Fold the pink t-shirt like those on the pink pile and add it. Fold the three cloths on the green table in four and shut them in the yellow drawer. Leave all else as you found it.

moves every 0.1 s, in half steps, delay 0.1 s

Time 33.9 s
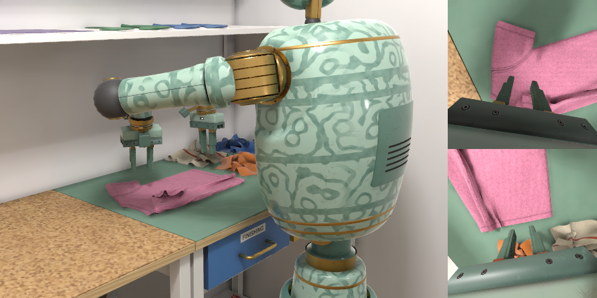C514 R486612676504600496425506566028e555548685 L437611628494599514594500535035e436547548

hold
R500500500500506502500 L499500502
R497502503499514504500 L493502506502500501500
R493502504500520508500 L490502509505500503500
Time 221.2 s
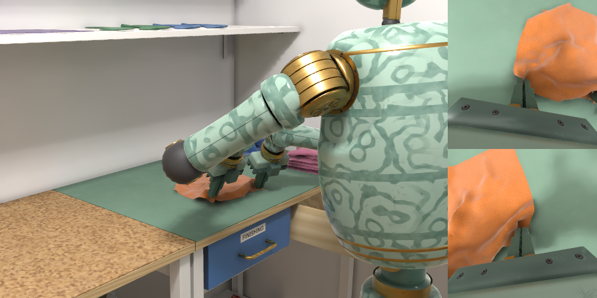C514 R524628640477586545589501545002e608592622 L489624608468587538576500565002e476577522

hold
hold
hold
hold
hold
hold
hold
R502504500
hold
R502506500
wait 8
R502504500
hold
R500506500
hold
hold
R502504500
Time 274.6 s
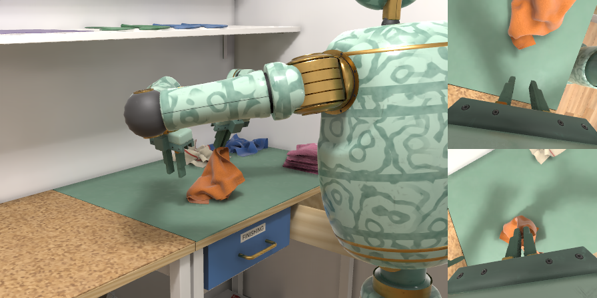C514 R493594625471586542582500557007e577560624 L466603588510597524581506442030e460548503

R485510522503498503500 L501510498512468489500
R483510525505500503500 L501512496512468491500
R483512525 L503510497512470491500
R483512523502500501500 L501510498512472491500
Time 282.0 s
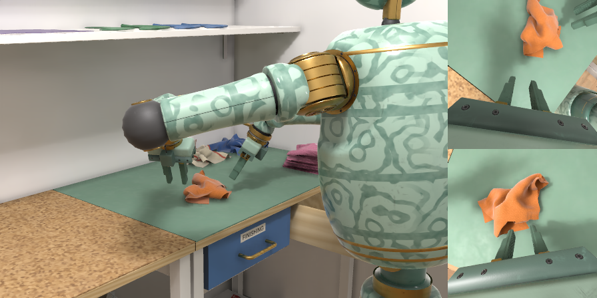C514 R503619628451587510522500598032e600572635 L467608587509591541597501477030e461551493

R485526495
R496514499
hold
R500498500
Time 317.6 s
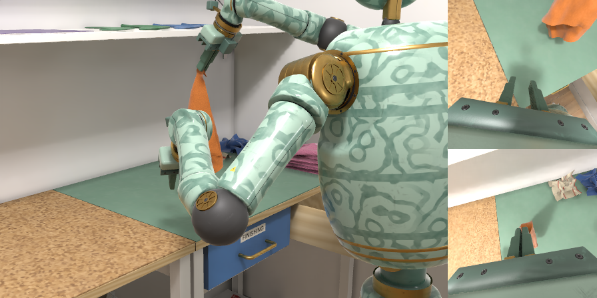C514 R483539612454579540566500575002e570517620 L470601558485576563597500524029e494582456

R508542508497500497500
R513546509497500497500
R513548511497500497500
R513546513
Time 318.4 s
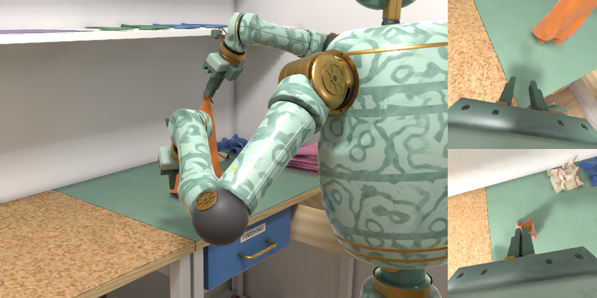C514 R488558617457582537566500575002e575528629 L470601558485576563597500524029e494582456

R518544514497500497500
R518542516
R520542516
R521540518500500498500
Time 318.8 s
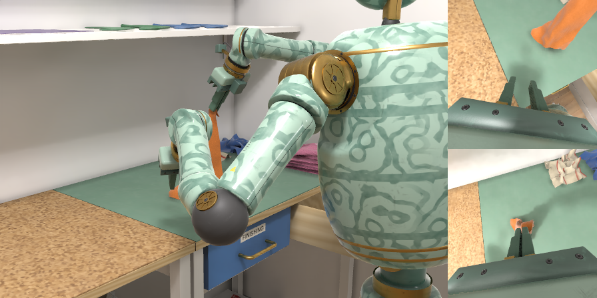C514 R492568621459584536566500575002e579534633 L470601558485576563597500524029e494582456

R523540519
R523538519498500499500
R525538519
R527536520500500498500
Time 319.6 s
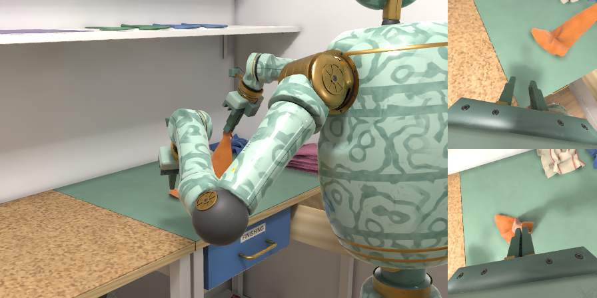C514 R502584629460585535566500575002e589544640 L470601558485576563597500524029e494582456

R529532520500500498500
R530532522
R530532524498500499500
R532532521
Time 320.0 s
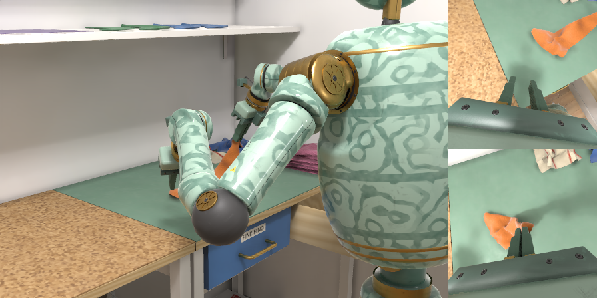C514 R509593634461586534566500575002e597549644 L470601558485576563597500524029e494582456

R532532521
R532532523500500498500
R532532523
R532530521
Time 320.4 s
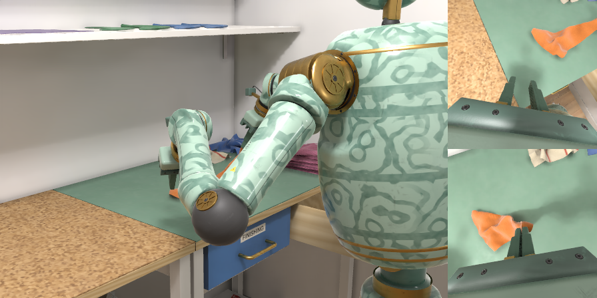C514 R515599639462586533566500575002e603552646 L470601558485576563597500524029e494582456

R534530523
R534528523
R534528523
R534528523
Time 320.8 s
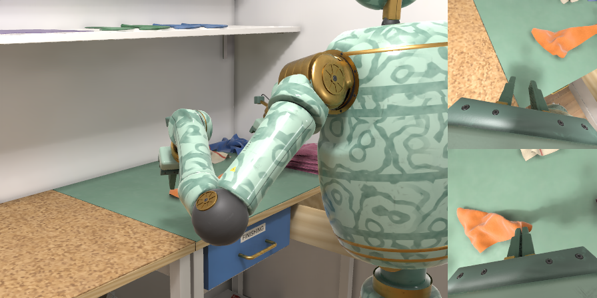C514 R523606644462586533566500575002e613557648 L470601558485576563597500524029e494582456

R536528520
R536526522
R536526522
R536524522
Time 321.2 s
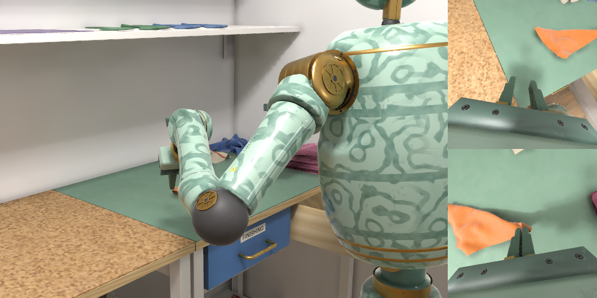C514 R530613649462586533566500575002e622559649 L470601558485576563597500524029e494582456

R538524522
R541522523
R538520522
R531516517
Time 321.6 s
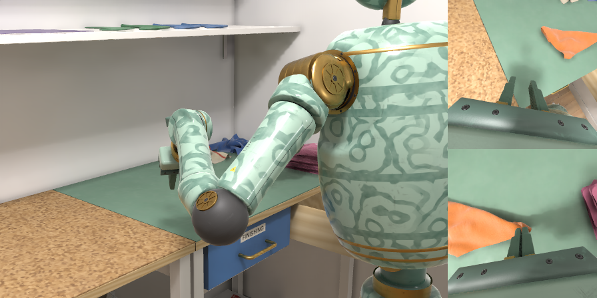C514 R539618654462586533566500575002e631561649 L470601558485576563597500524029e494582456

R523510511
R514506505
R504502501
hold
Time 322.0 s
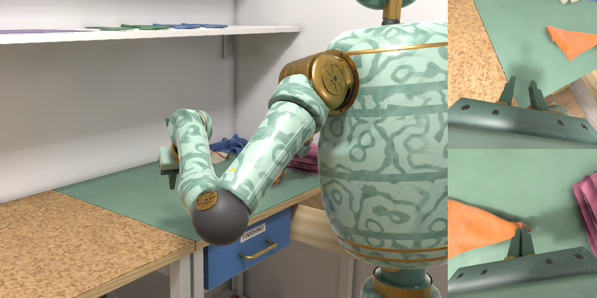C514 R543620656462586533566500575002e634561649 L470601558485576563597500524029e494582456

hold
L502498501
L505498505501502498500
L511496512505504495500e497500503
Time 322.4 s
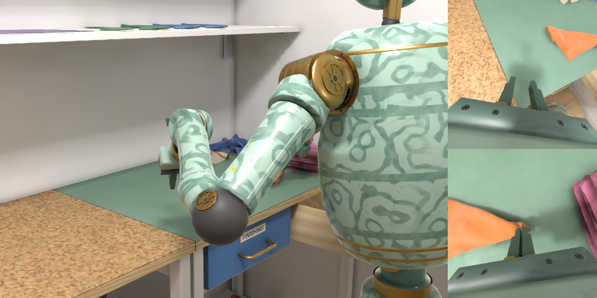C514 R543620656462586533566500575002e634561649 L471601558485576563597500524029e494582456

L521494520511506493500e500502502
L529490528515510492500e503508505
L537484536520512489500e506512509
L544476545525514486500e507514511
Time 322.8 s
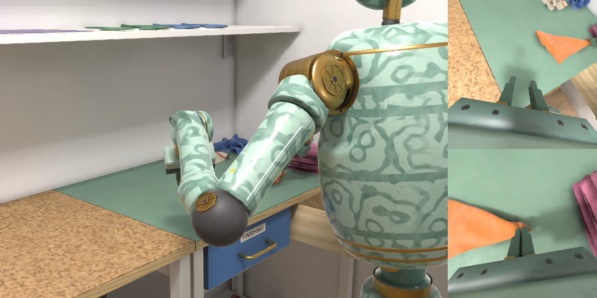C514 R543620656462586533566500575002e634561649 L477599565495570572598491516029e494583458

L551468551533516482500e507518513
L558460554536516477500e510520514
L559446556541514474500e510522518
L559432556546514470500e511524520
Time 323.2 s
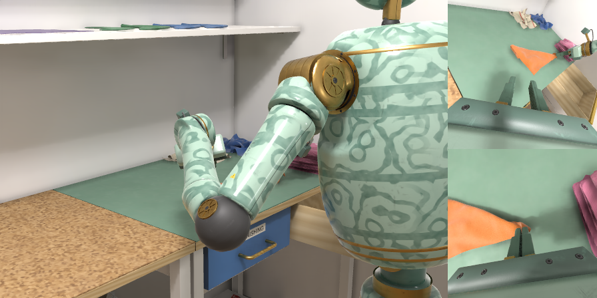C514 R543620656462586533566500575002e634561649 L489590576513548587596473501029e496587461

L556422552551510465500e512526524
L547410549553506463500e512526526
L535400545555502456500e513526530
L521396538556498450500e514526534
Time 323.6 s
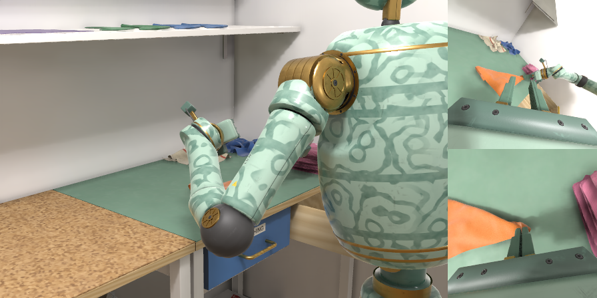C514 R543620656462586533566500575002e634561649 L499571587526506596585450481029e498593467

L503396530553492446500e515528538
L483406525548488441500e516528539
L466418522544484436500e515528544
L452438524537482432500e514526550
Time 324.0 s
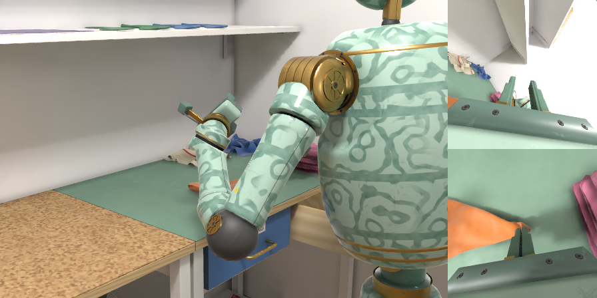C514 R543620656462586533566500575002e634561649 L496551593510463592560428464029e500598476

L445464529525480432500
L448490539512482431500
L459514551503484434500e498512562
L472536564490488441500e493508567
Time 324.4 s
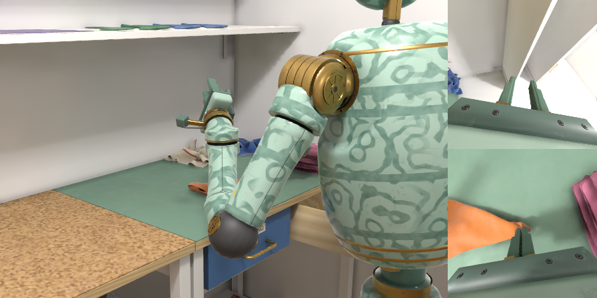C514 R543620656462586533566500575002e634561649 L485548602477456587523411461029e500602488

L493554576475492448500e482498570
L517568580463498457500e472488571
L537576578454504470500e467480570
L554584571446510480500e463474570
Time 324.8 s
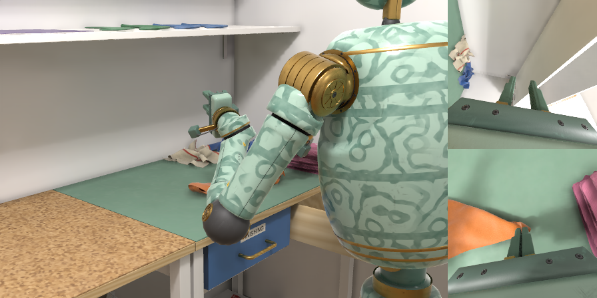C514 R543620656462586533566500575002e634561649 L488562619465487593494401484029e496600503

L566590560438514490500e461468571
L570592543434516501500e462462567
R500498500 L567590523434518509500e465458562
L563588504434522516500e468456557
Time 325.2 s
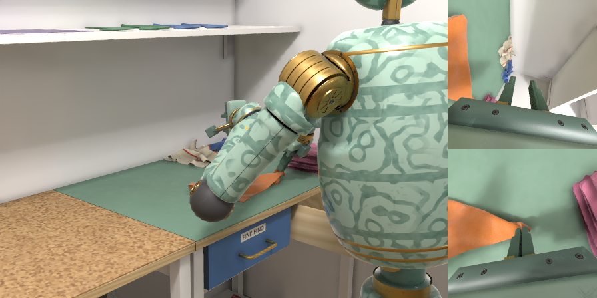C514 R543620656462586533566500575002e634561649 L502582629475532591494405531029e488593518

L551582490435524522500e471454552
L538572477438524525500e475454549
L527562467439524529500e478454546
L515554461443522530500e482454543
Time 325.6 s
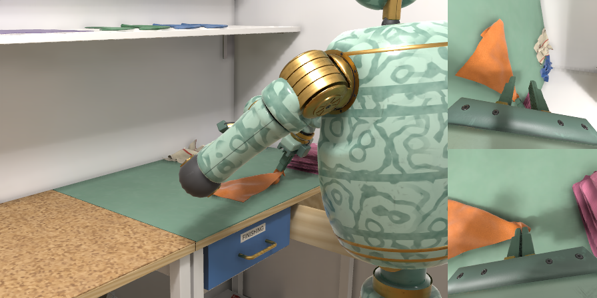C514 R543620656462586533566500575002e634561649 L510597626480563575516427566029e484585526

L505542460447522529500e482456537
L496532458452522530500e485458532
L490524459457520529500e488462528
L485516464463518525500e491466523
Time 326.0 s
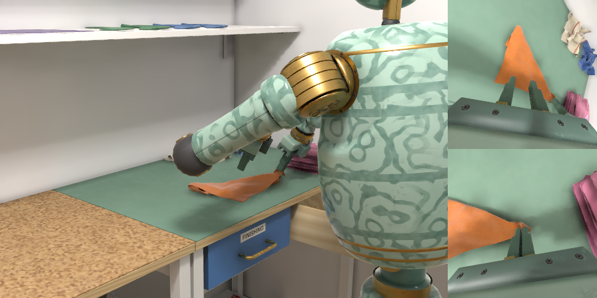C514 R543620656462586533566500575002e634561649 L510606616471582549545466583029e480574535

L482510469466516522500e493468520
L483506473472514519500e494472518
L486502477477510516500
L488500484482508512500
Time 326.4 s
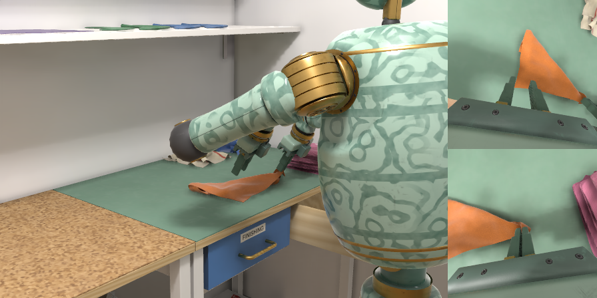C514 R543620656462586533566500575002e634561649 L506608610463586534557492582029e478568538

L491500490488506509500
L496500493493504504500
hold
hold
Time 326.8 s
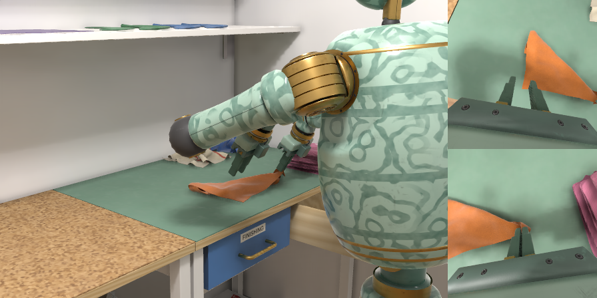C514 R543620656462586533566500575002e634561649 L505608608460587530560500580029e478567539

L500498500
hold
L500500500
L503508503500498502500
L506516507
L511526512500496500500
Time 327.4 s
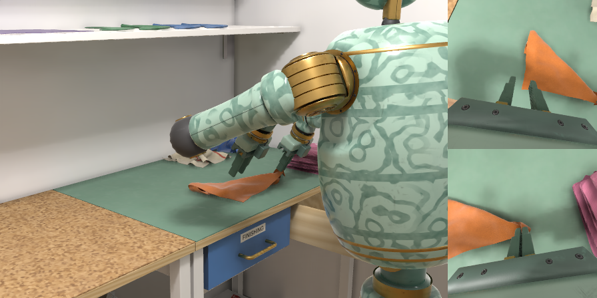C514 R543620656462586533566500575002e634561649 L506609609459586529559500581029e479568540

L511534514
L512536516500496500500
L512536516500494500500
L514536517
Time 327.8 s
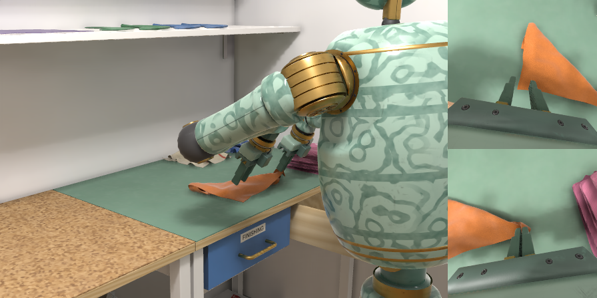C514 R543620656462586533566500575002e634561649 L508618613458587527556500583029e484572543

L512534518502496500500
L509528512
L508520508500498500500
hold
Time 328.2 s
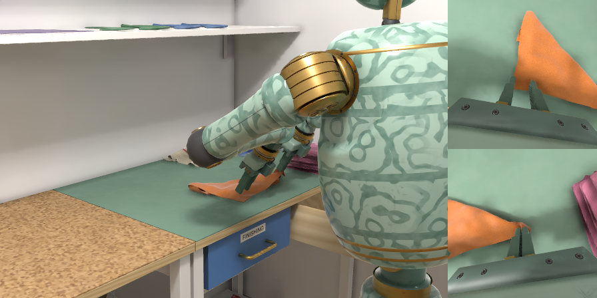C514 R543620656462586533566500575002e634561649 L510623616458587527554500584029e487575544

L502502501
hold
hold
L500506500
L500512500
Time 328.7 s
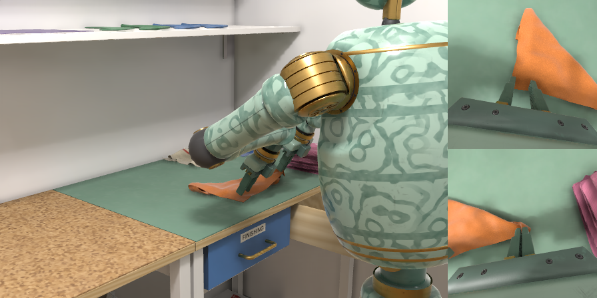C514 R543620656462586533566500575002e634561649 L510625616458587527553500584029e488575545

L500514500
L502512500
L502508500
hold
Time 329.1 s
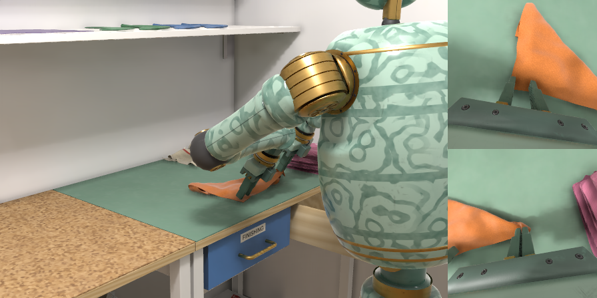C514 R543620656462586533566500575002e634561649 L510627617458587526553500584029e489576545

hold
L500498498
hold
L500500500
L500504500
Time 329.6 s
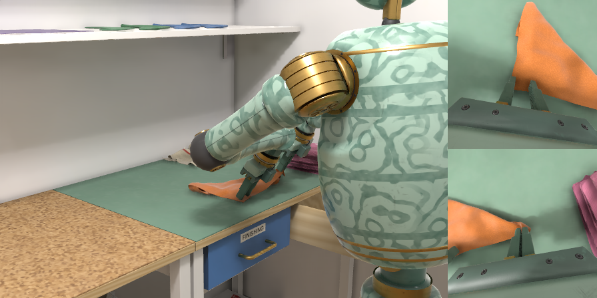C514 R543620656462586533566500575002e634561649 L510628616458587527554500584029e489576545

L502506500
L501504498
L500504498
hold
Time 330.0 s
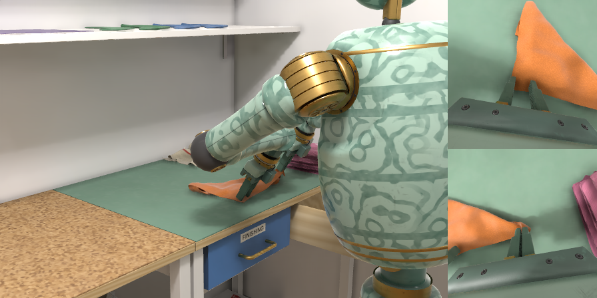C514 R543620656462586533566500575002e634561649 L510628617458586527554500584029e489577545

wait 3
L500504498500498500496
hold
L500506500500500500500
hold
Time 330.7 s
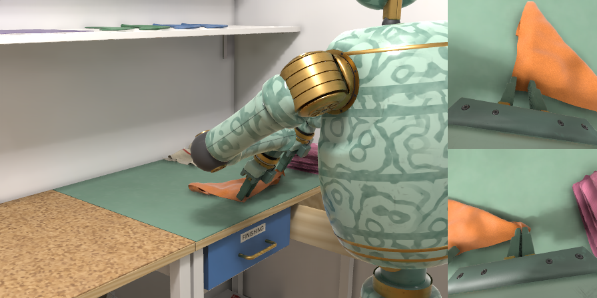C514 R543620656462586533566500575002e634561649 L510628617457586527553500585025e489577545

hold
hold
L500504498500500500495
hold
hold
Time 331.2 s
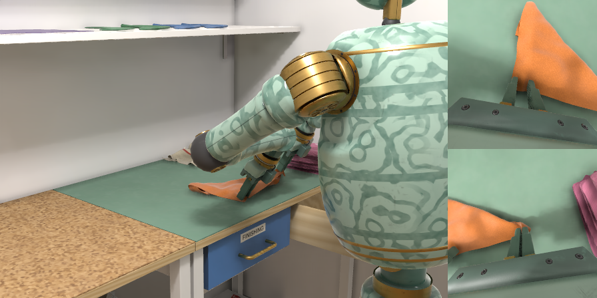C514 R543620656462586533566500575002e634561649 L510628617457586527553500585020e489577545

L500506498500500498497
hold
hold
L500504498498500500497
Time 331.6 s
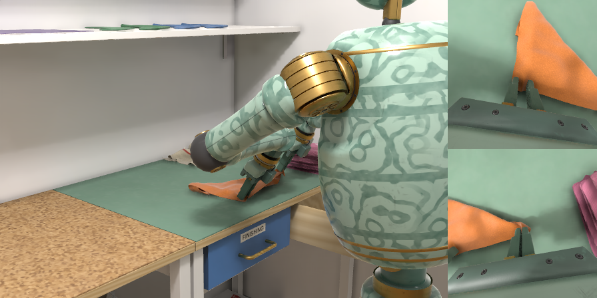C514 R543620656462586533566500575002e634561649 L510628617458586528553499585017e489577544

hold
L500506498
hold
L500504498500500500495
hold
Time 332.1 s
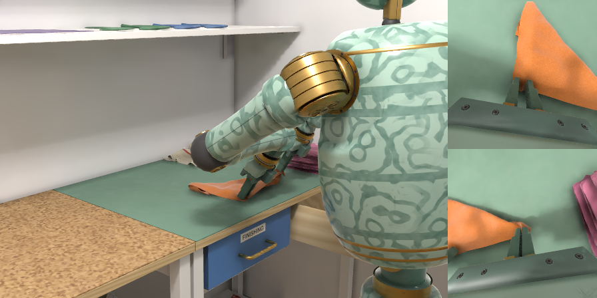C514 R542620656462586533566500575002e634561649 L510628617457586527553499585010e489577545

L500506498
L500506498498500500497
L500506498498500500495
hold
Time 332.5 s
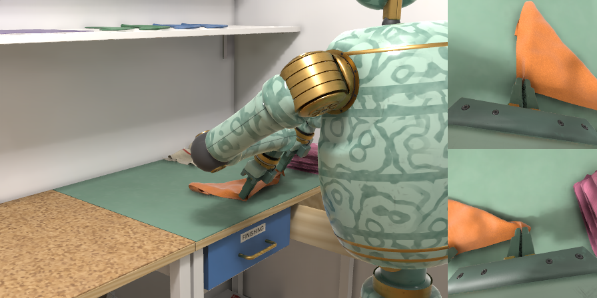C514 R542620656462586533566501575002e634561649 L511628617457586528554499584003e490577545

hold
hold
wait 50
R501496504501500498500 L495492495498502499500
R497490503501498498500 L494476491498506499500
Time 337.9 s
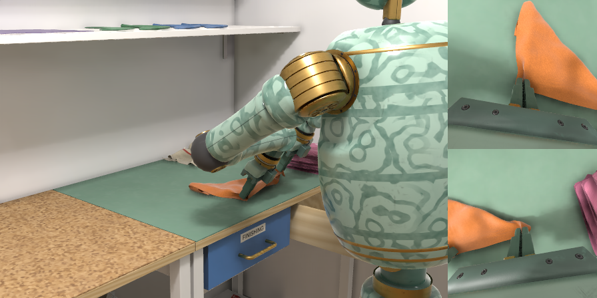C514 R542620656462587532565501576002e634561649 L511628617458587528554499584003e489577544

R494480499502496500500 L491458488498510500500
R494472493504496499500 L488444484496510501500
R493468489503498497500 L488438482496510501500
R492464485501498498500 L485438481499508502500
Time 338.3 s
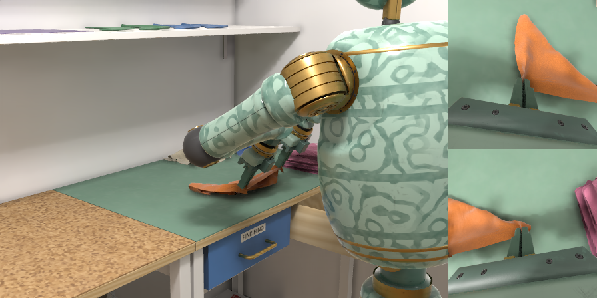C514 R540615654461587532563500578002e632559649 L509616614461587530561500579003e484572542

R493458479 L484440477499504502500
R494450475502504500500 L487442472498502500500
R495444472 L487444470498502500500
R495442470 L487444470
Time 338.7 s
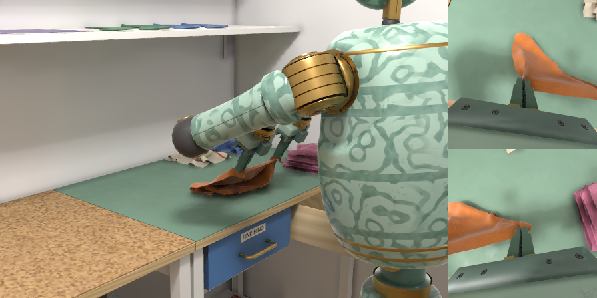C514 R539605648462587532564500577002e629555651 L507604609462587532563499577003e478566540

R495442468502502500500 L486444468499500502500
R495444468501504498500 L488448468499502502500
R496444468 L490448467
R496442468500502500500 L490448467
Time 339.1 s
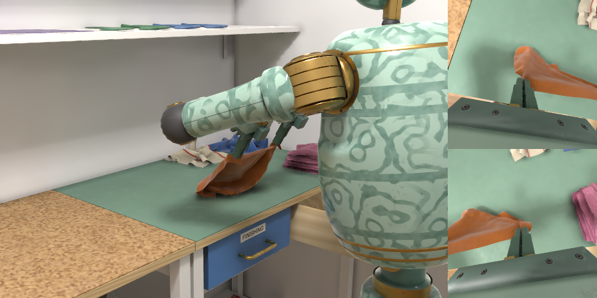C514 R537593641463587533565499576002e624549652 L505592603462587532565500576002e472557538

R497442470500504500500 L491448469498502500500
R498442467 L493444469
R498442467 L493442469
R498442467500502498500 L495442468496500499500e480424484
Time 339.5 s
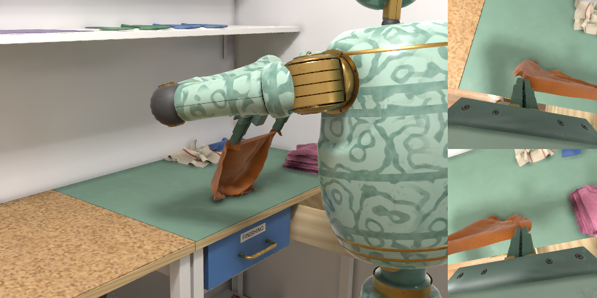C514 R537581634463587533566500575002e619540652 L504581597463587533566500576002e468545535

R499442469 L496442468e483424481
R501442469499500496500 L496442468498500499500
R500440467 L498442467498500499500
R501440469499500496500 L500442467495500497500
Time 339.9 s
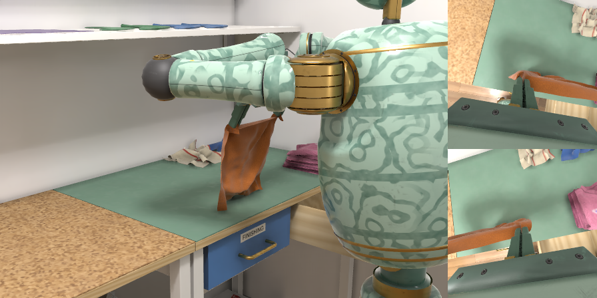C514 R536568628464588532566499575002e614529651 L503568590464588532566500575002e465531530

R503442468497500497500 L503442468
R505444470497500497500 L503446470498500499500e500436475
R504454474 L502456475498500499500e503444477
R502466483500500498500 L504468481e505462486
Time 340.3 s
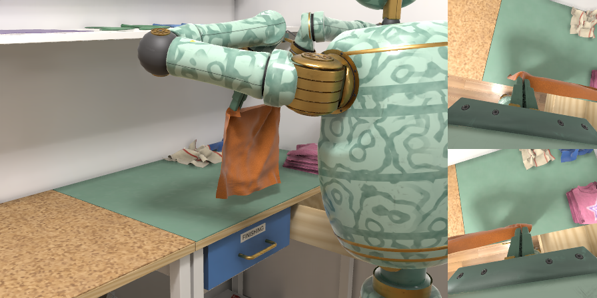C514 R537557621466589531566499575002e611518649 L504557584466589530566500575002e465518525

R502482491 L502482491498498499500
hold
hold
hold
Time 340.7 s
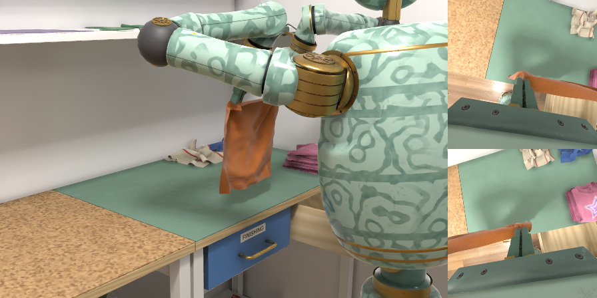C514 R537555620466589530566499575002e611515648 L504555583466589529565500576002e465516524

hold
hold
hold
hold
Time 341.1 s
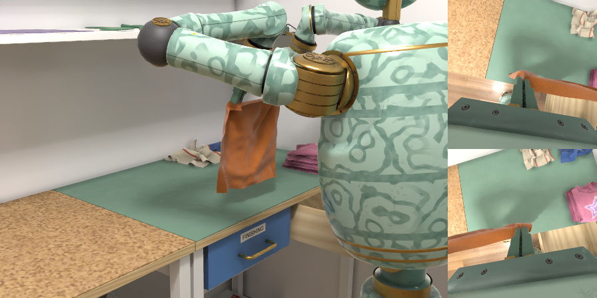C514 R537555620467589531566499575002e611515648 L504555583466589529565500576002e465516524

hold
hold
hold
hold
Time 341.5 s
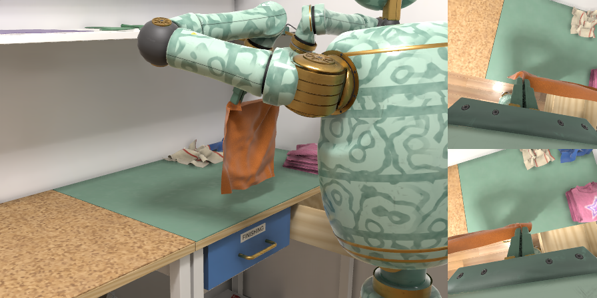C514 R537555620467589531566499575002e611515648 L504555583466589529565500576002e465516524

hold
R508500492498500499500 L508500490498500499500
R517500484497500495500 L519500483495500495500
R527500475494502491500 L529500475494500493500
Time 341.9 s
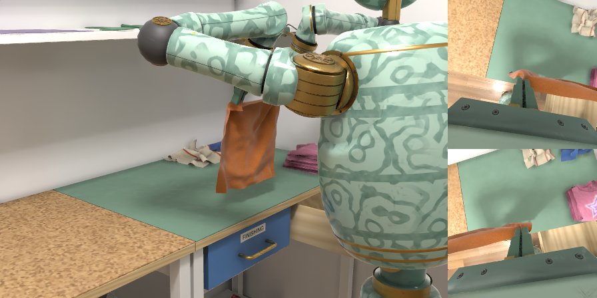C514 R539555619468590529566499575002e611514648 L506555581468591527565500576002e465514524

R534502469491500490500 L536502469492502492500
R537504464489500488500 L537504466489502488500e507472494
R539506464487500487500 L537506466489500486500
R537510464486500485500 L539510466486500485500
